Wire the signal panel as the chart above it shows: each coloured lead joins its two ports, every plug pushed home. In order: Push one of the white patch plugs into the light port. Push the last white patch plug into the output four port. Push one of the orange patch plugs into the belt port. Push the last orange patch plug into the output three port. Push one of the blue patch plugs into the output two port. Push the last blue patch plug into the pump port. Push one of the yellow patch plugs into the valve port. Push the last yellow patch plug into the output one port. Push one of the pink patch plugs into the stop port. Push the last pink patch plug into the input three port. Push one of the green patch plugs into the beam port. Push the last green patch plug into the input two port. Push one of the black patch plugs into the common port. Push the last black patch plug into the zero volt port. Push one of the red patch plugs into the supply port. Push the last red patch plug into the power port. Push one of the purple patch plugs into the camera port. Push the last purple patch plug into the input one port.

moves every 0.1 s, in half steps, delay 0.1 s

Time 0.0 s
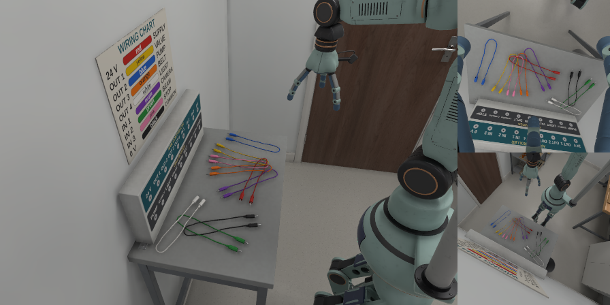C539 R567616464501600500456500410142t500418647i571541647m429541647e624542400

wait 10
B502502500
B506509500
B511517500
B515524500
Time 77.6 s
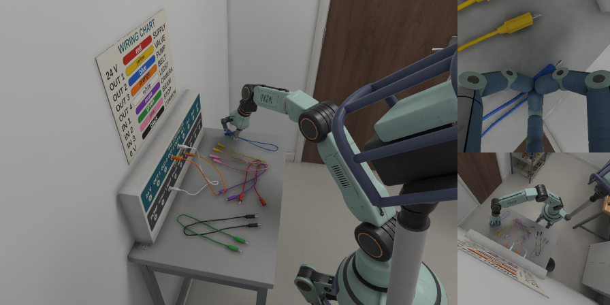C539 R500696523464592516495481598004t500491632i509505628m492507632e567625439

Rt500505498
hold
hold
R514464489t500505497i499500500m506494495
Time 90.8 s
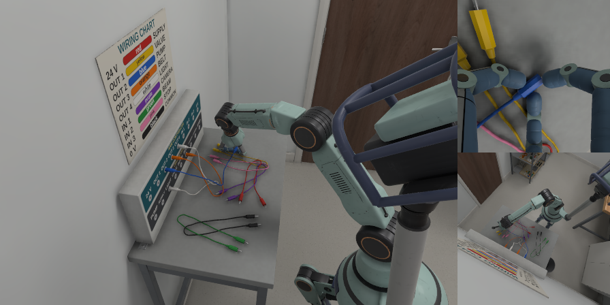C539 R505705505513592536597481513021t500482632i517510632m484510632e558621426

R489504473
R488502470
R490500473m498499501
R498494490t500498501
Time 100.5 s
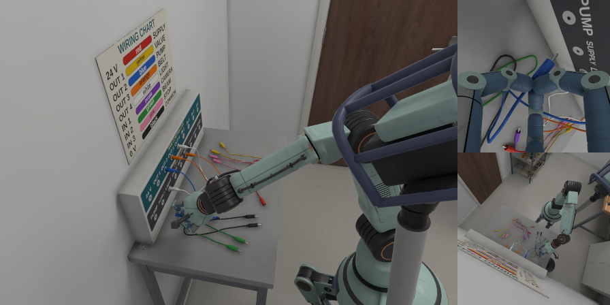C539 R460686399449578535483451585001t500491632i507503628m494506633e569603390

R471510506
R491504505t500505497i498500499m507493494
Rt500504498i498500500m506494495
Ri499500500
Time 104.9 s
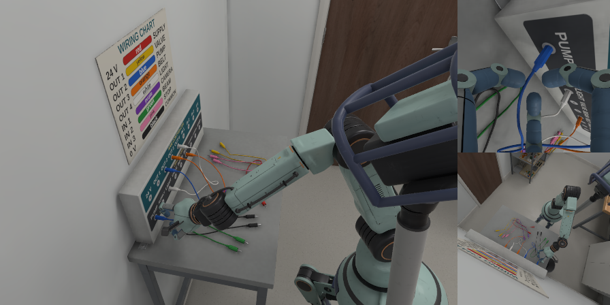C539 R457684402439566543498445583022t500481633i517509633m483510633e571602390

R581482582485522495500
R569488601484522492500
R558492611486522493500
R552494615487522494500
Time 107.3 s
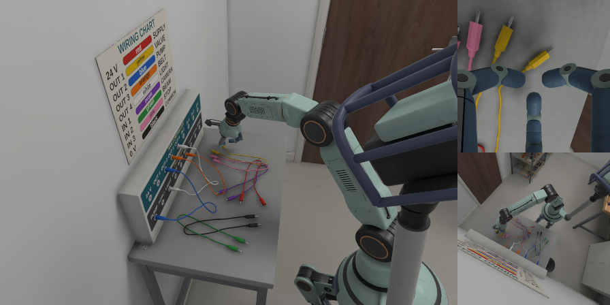C539 R493698509480592533551481584022t500481633i517509633m483510633e563618426

R491536514502502501500
R496528509
R497524505
R499522502t500506500i495498500m505497500
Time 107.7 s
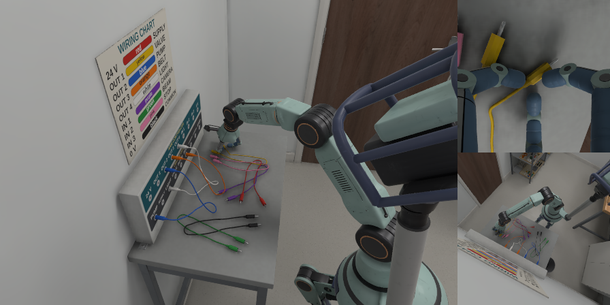C539 R492704511480592534552481583022t500481633i516509632m483510633e561621429

R497516496i496498501
R495516496t500505500i496498501m504497500
Rt500499500m505497500
Rm505497500
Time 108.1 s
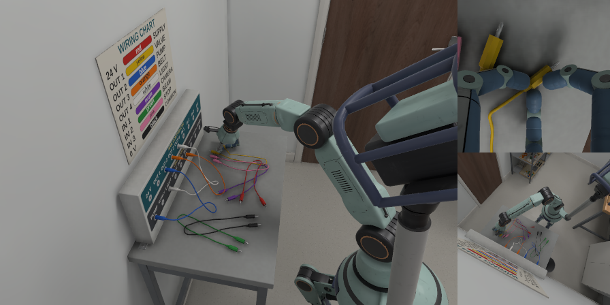C539 R491705511479592535552480583014t500486633i515511632m489507633e560621429

Rm505497500
Rt500501499i500498500m502499498
R498514499t500504498i496497499m504497496
R498510499t500506496i493495496m507496493
R497502501t500506497i492494497m508495494
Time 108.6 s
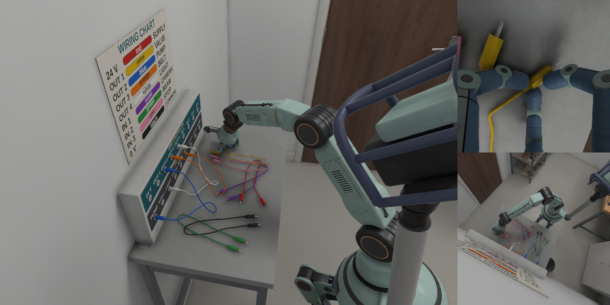C539 R491705511480592534552480583013t500486632i516510630m491505633e560621429

R497494501m508495493
R496480503i497498500m508494493
R498466504t500503498i502502504m506495495
R499454502m506494495
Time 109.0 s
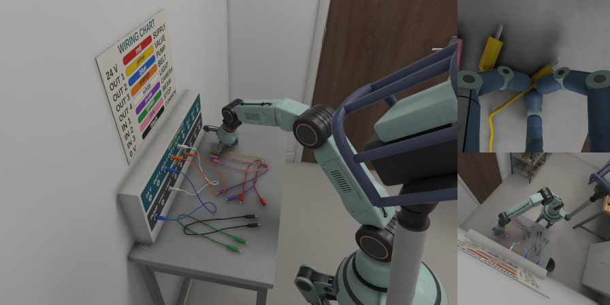C539 R491702511480592534552481583007t500487632i510506628m492506633e560621429

R500450500t500504499i499500501m506495496
R500468500
R500490500
Rt500504498i497498499m506495496
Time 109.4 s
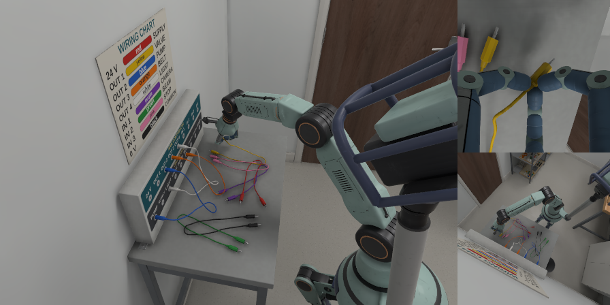C539 R491694512480592534552481583005t500489632i511506630m493505633e561620428

hold
R501494498500498500500
R504464495505492504500
R510430489510486511500t500505498m507495495
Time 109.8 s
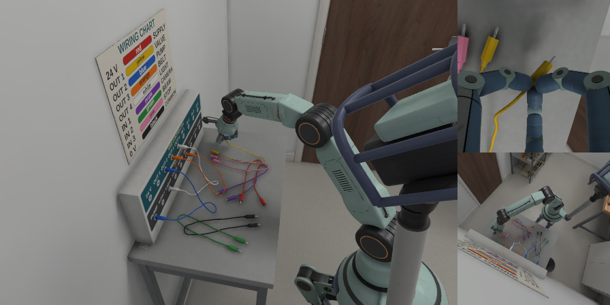C539 R491693511479592534551481584004t500489632i509505629m493505633e563618427

R517402479514480518500
R521388474515474520500
R524384472515474520500t500505497i498499499m507494494
R525384470515476520500
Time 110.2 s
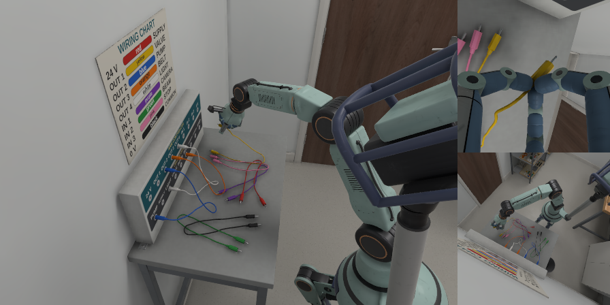C539 R494671507462584538540478589003t500490633i509505629m494506634e575606415

R523384469515476520500t500506497i497498499m508493493
R523386471516476518500t500506496i496498498m509492492
R522388473514478518500t500507496i496498498
R522386473512478517500t500506496i497499499m509492493
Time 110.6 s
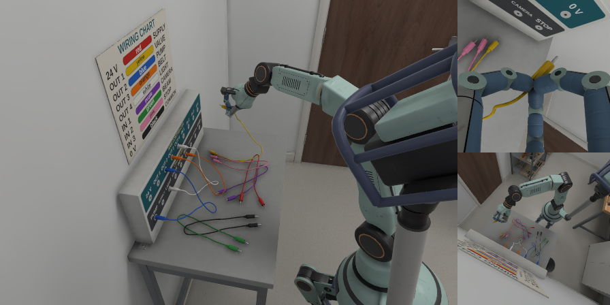C539 R499645500443572539527472592002t500490633i508504629m494506634e586599404

R520384472512478517500t500505497i498500500m508493494
R518384475514480518500t500506497i497499499m509492493
R517384477514480518500t500507496i496498498m510491492
R517384479513480515500m510491491
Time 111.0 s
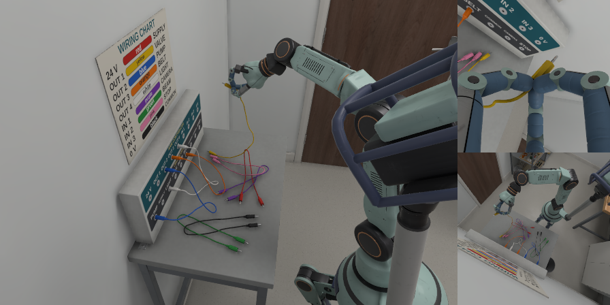C539 R503619494428560535517466592001t500491633i507504630m494506634e590597397

R515384483513480515500t500508495i495498497m511491491
R511382485512480517500
R509384491510482516500
R507388494509484513500
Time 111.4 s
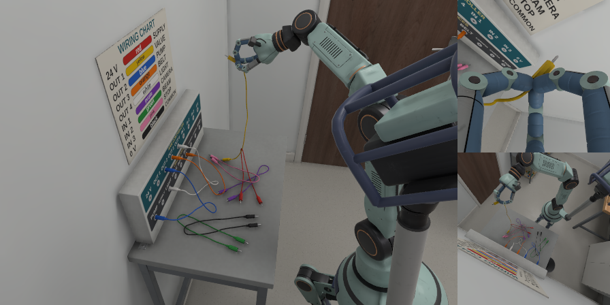C539 R505593490417548529507458591001t500491633i507503630m494507635e590597401

R503410499506488510500
R499438502
R497468501
R499490502t500507495i496499498m510491491
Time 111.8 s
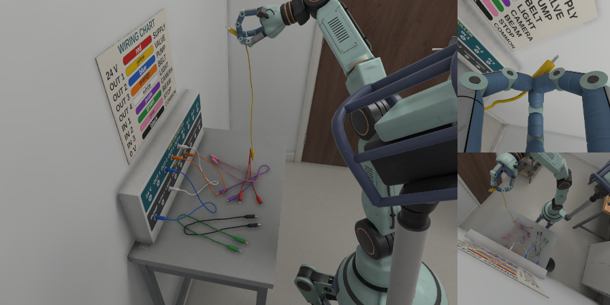C539 R506575490413543525503455589001t500491633i507503630m494507635e588600410

Rt500506496i497500499m508492493
hold
hold
hold
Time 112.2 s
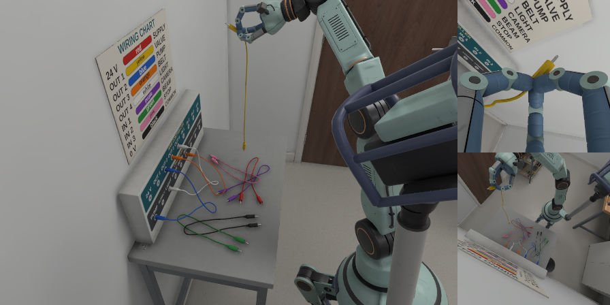C539 R506575490413543525504455589001t500491633i507503630m494507635e588600410

hold
hold
hold
hold
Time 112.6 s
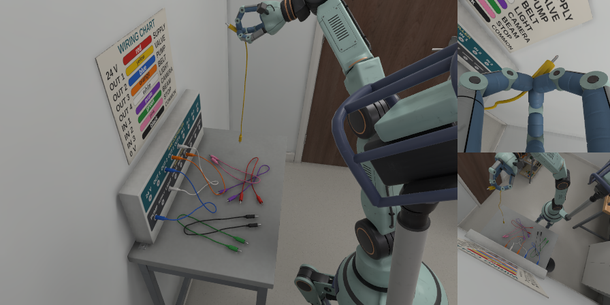C539 R506575490413543525504455589001t500491633i507503630m494507635e588600410

hold
hold
hold
hold
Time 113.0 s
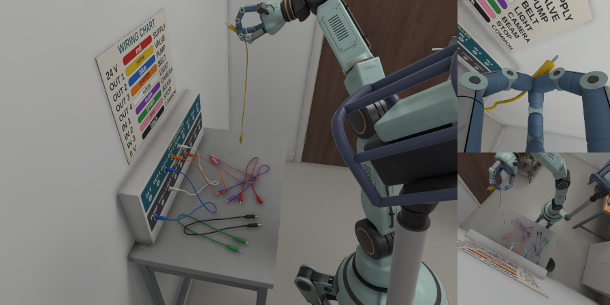C539 R506575490413543525504455589001t500491633i507503630m494507635e588600410

hold
hold
hold
hold
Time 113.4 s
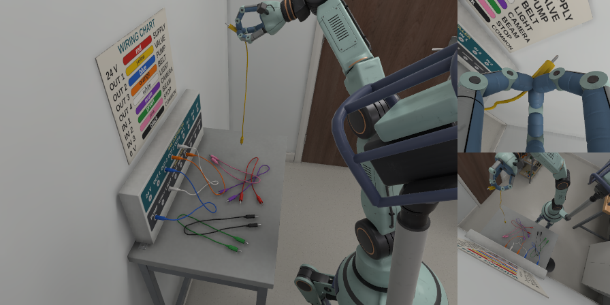C539 R506575490413543525504455589001t500491633i507503630m494507635e588600410

hold
hold
hold
hold
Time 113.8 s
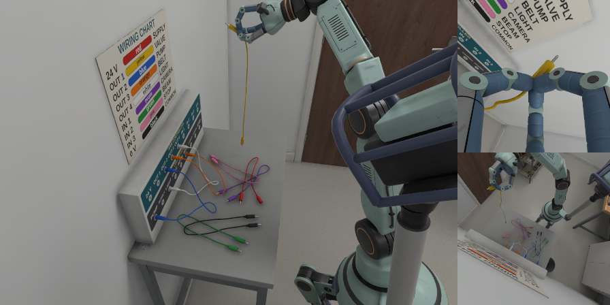C539 R506575490413543525504455589001t500491633i507503630m494507635e588600410

hold
hold
hold
hold
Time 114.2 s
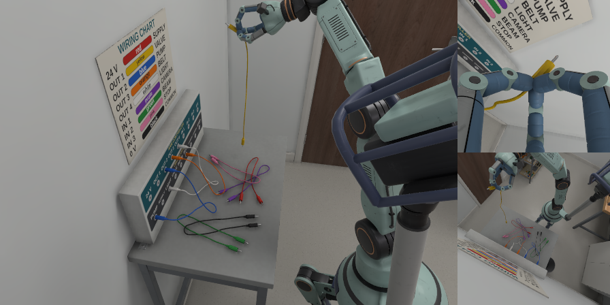C539 R506575490413543525504455589001t500491633i507503630m494507635e588600410

hold
hold
hold
hold
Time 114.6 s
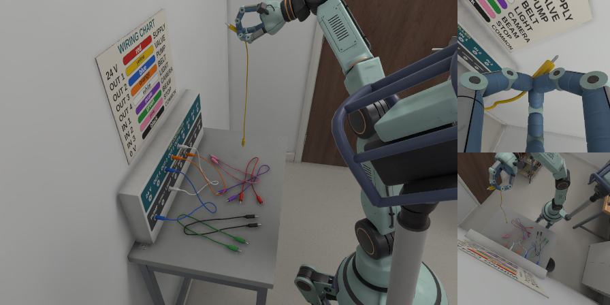C539 R506575490413543525504455589001t500491633i507503630m494507635e588600410

hold
hold
hold
hold
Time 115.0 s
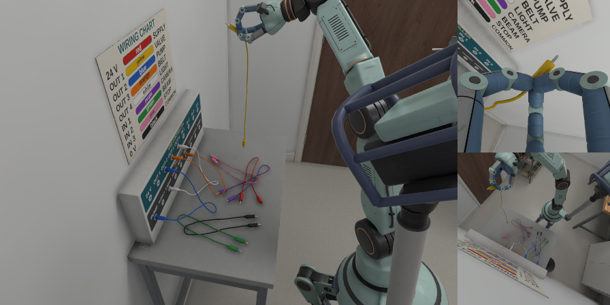C539 R506575490413543525504455589001t500491633i507503630m494507635e588600410

hold
hold
hold
hold
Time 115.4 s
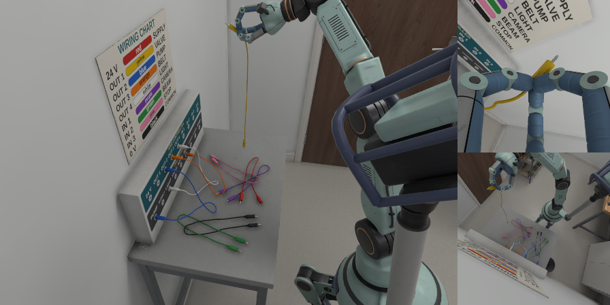C539 R506575490413543525504455589001t500491633i507503630m494507635e588600410

hold
hold
hold
hold
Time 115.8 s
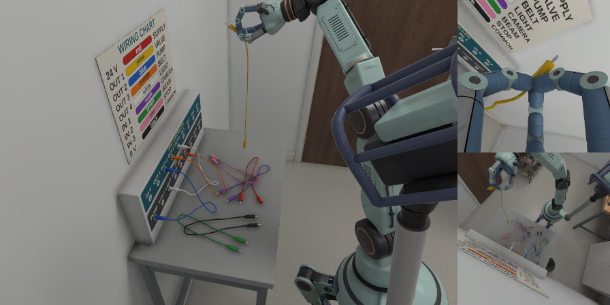C539 R506575490413543525504455589001t500491633i507503630m494507635e588600410

hold
hold
hold
hold
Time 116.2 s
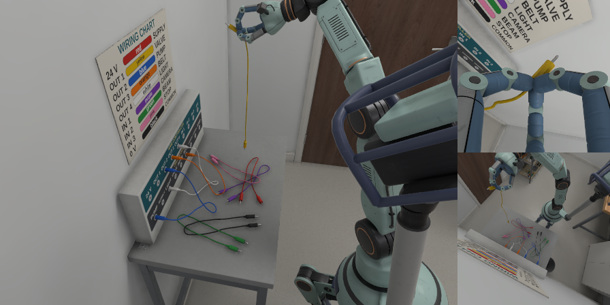C539 R506575490413543525504455589001t500491633i507503630m494507635e588600410

hold
hold
hold
hold
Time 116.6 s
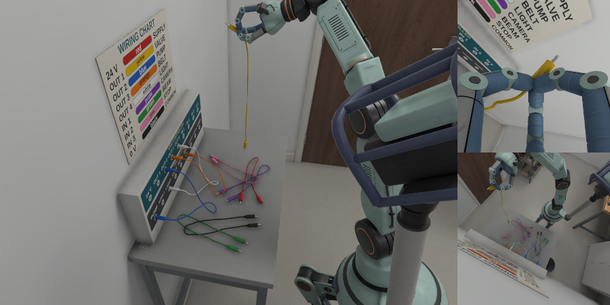C539 R506575490413543525504455589001t500491633i507503630m494507635e588600410

hold
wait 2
R491502524502494505500
R483508550502488510500
R478516569500484513500
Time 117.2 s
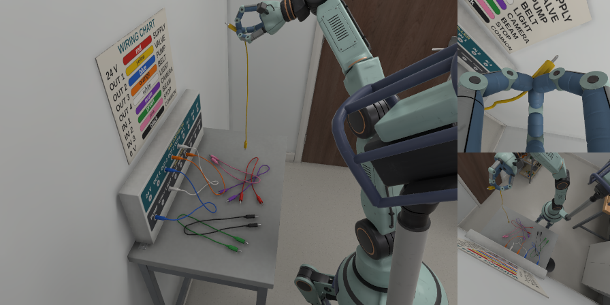C539 R505575493411540523502455589001t500491633i507503630m494507635e587602417

R477522573501482516500t500507495i496499497m510491491
R482538571501480521500t500506496i497499498m509492492
R491554562503478521500t500507495i496499497m510491491
R506564538503478521500t500506496i497499498m509492492
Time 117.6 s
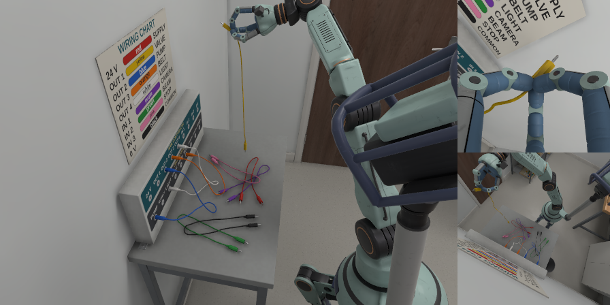C539 R500582508405529510495454589001t500491633i507503630m494507635e585612435

R523574517502480519500
R537572497501484516500
R544570486501486512500t500507496i496499498m510491492
R552570478500486509500t500508495i495498497m511491491
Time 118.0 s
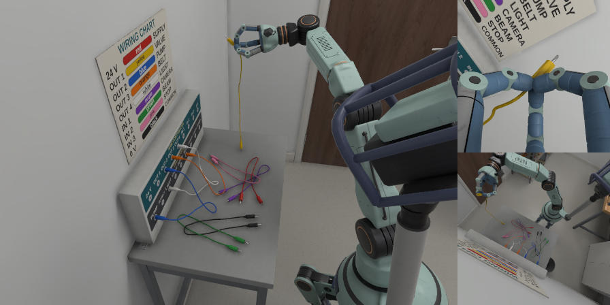C539 R506597510401515497490452587001t500491633i507503630m494507635e587608430

R558572472501488507500m511490490
R556578462497492501500t500508494
R545586453493496492500
R521590437488500479500
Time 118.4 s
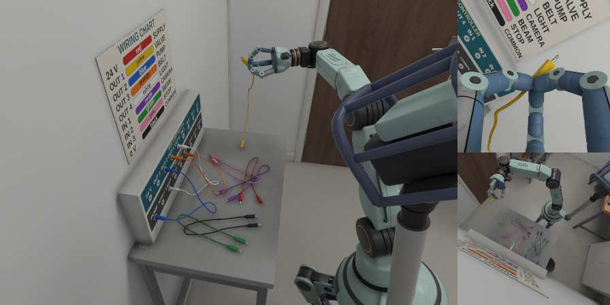C539 R518613503401511490486452587001t500491634i507503630m494507635e590603421

R497592426483504470500
R484592417482504467500
R476588416484504468500
R468586414484504468500
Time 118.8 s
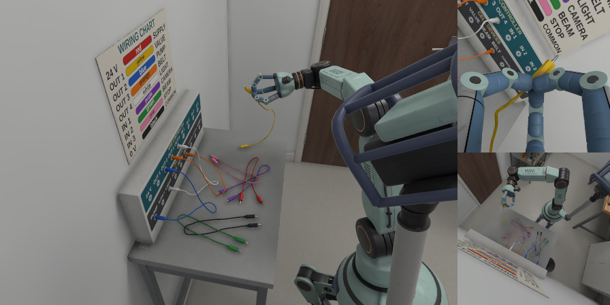C539 R517634486405528491481466592001t500491634i507503630m494507635e590598406

R462582416483504470500
R457582418485506471500
R452580420484506473500
R446578422484504473500
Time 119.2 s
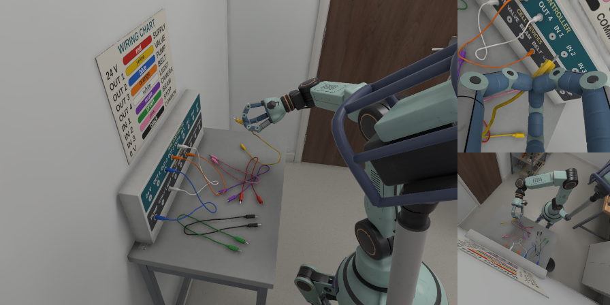C539 R509653468412547491480481596001t500491634i507503630m494507635e592596395

R440576425484504473500
R431574430484506473500
R423572435484506473500
R412568447484506473500
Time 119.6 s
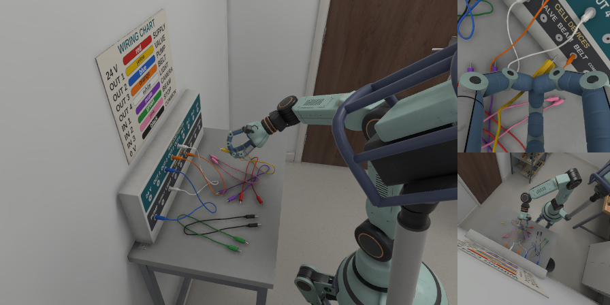C539 R495670452423562487482497598001t500491634i507503630m494507635e590596396

R402564458484506473500
R395556475486504478500
R396544491489504481500
R418530501492502489500
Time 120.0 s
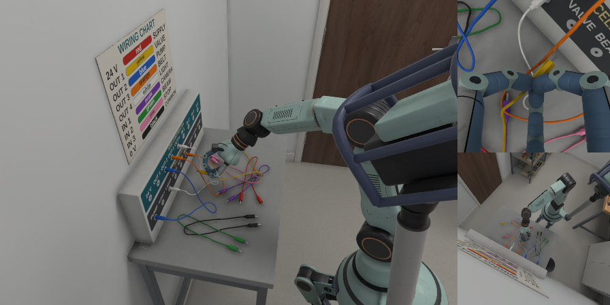C539 R474684443435574483486510598001t500491634i507503630m494507635e575603407

R446516506497502496500
R474506508
Rt500507495m510491491
R499500502499500502500t500506496i497499499m509492493
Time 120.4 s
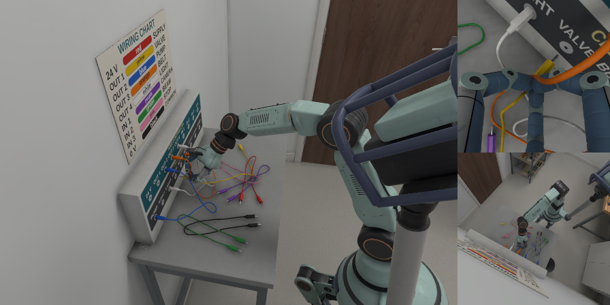C539 R464687444438577482487513598001t500491634i507503630m494507635e569607410

hold
hold
R493492501503498512500
R486486502505496522500
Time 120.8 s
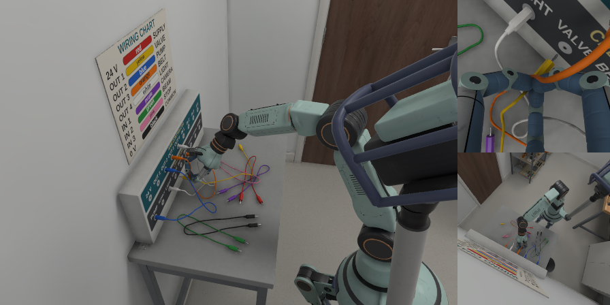C539 R464687444437575482487513598001t500491634i507503631m495507635e570607409

R489494504503498517500
R493504506
R495510502
R495508502
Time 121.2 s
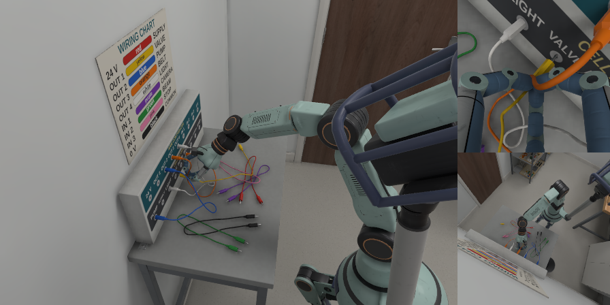C539 R461686445430569482484510598001t500491634i507503631m495507635e569607410

R495502502
R493496501
R494496499
R493498501i496499498m509491492
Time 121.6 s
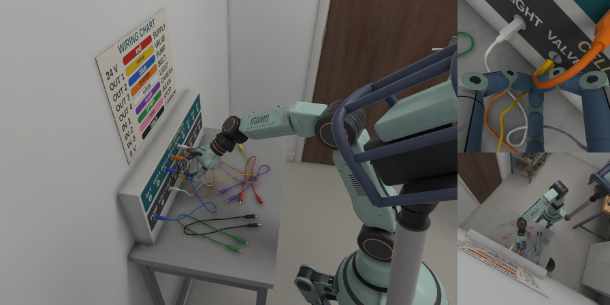C539 R460686445430569482484510598001t500491634i507503631m494507635e569607410

Rt500508495i495499497m510491491
Rt500509494i495498496m511490490
Ri494498496m512490489
hold
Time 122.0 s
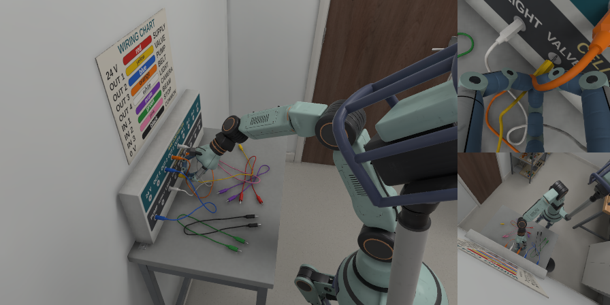C539 R460686445430569482484510598001t500491634i507503630m494506635e569607410

R493500501
R490500502
R488500503
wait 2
R496500500
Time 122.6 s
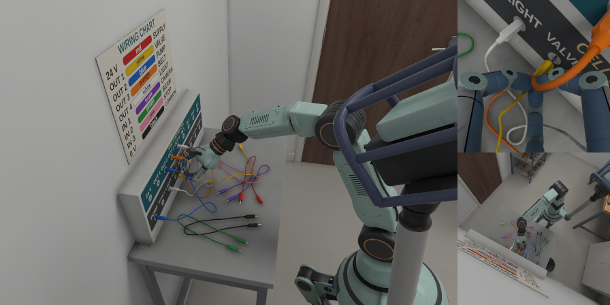C539 R460686445430569482484510598001t500490634i507502630m494506635e568608411

R503500499
R510502498
R515500496t500508495i496499497m510491491
R515500496t500507495i497500498m509492492
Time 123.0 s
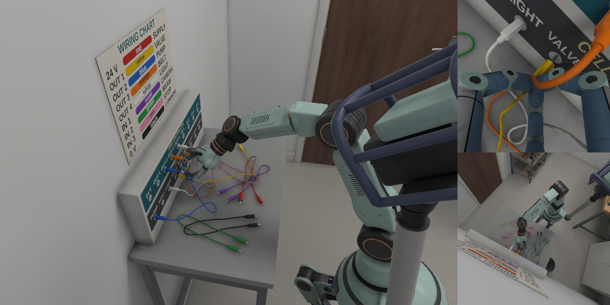C539 R462686445430569482484510598000t500491634i507502630m494506635e570606410

R512500497
R507500499
hold
hold
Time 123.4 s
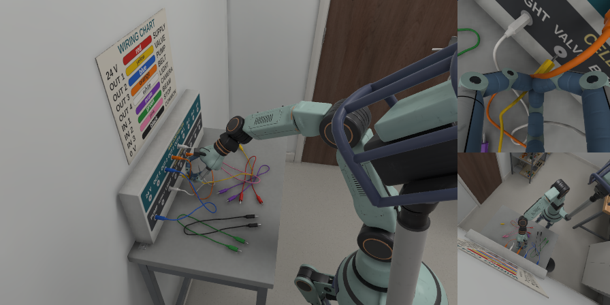C539 R464686444430569482484510598001t500491634i507503630m495507635e571606409

hold
R498504499496502485500
R496506500493506472500
R495506502497506479500
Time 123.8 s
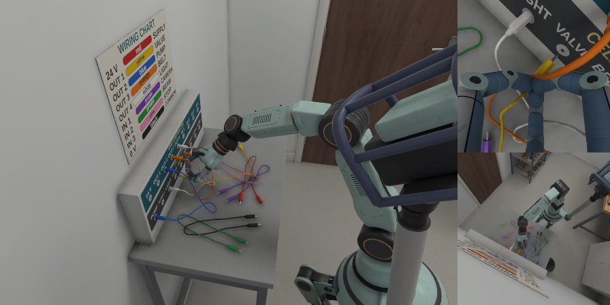C539 R464687444437576482488514598001t500491634i507503630m495507635e569607410

R497502501
hold
hold
R491494500
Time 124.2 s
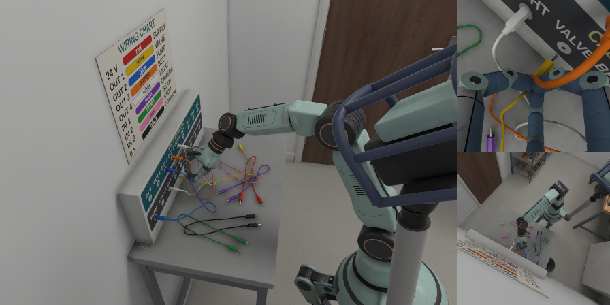C539 R463687444440578482489514598001t500491634i507503630m495507635e568607410

R484490501501500503500
R488498503
R494506504
R496508503
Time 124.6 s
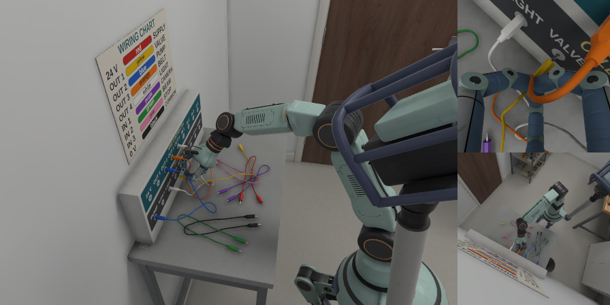C539 R461687445439577482489514598001t500491634i507503630m495507635e567608411

R495508502
R493502501
R493496501
R493498501
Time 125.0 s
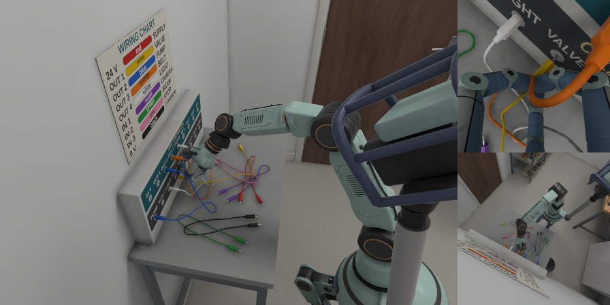C539 R460687445439577483489514598001t500491634i507503630m495507635e566609411

R493500501m510491491
Rt500508495i495498497m511490491
Rt500509494i494498496m511490489
hold
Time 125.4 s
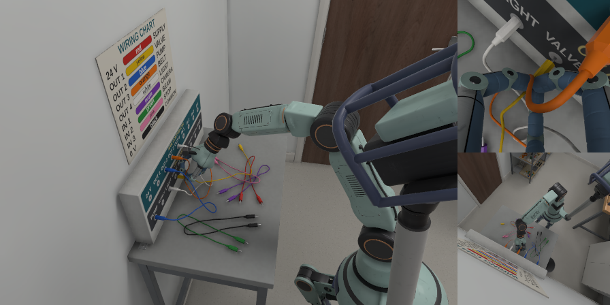C539 R459687445439577483489514598001t500491634i507503630m495507635e566609411

hold
R490500502501502507500
R485500504503506512500
R483500503506510516500
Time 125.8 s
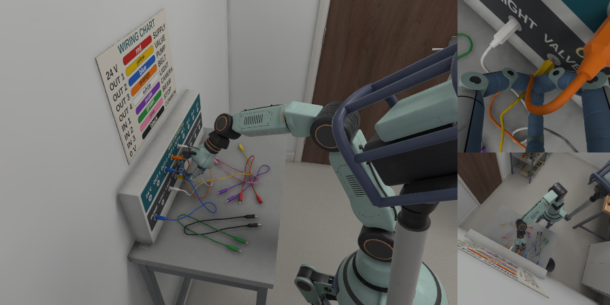C539 R458687445435574484490512599001t500491633i507503630m494507635e566609411

R478500505507510519500
R474502508506508516500
R477502507504506511500
R477502507504504506500
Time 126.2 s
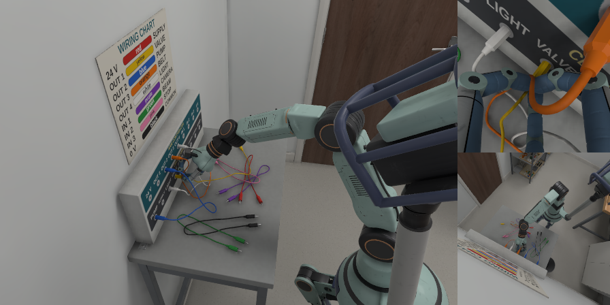C539 R457687446427568490494508600001t500490633i506502630m492506635e568608409

R480502504
R493502501t500509495i496499497m513491491
R507502499
R507502499
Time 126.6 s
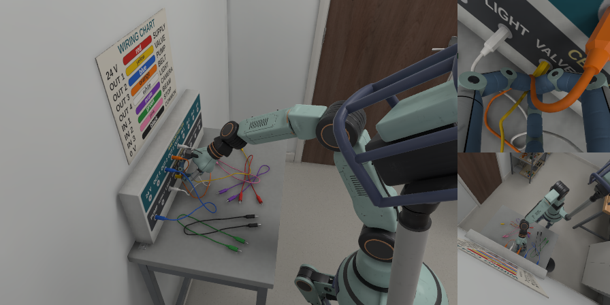C539 R457687446426567492495507600001t500491633i506503630m494507635e569607409

Rt500508495i496499497m511491491
R503500499t500507496i497499498m510491492
Rt500508495i496499497m511490491
hold
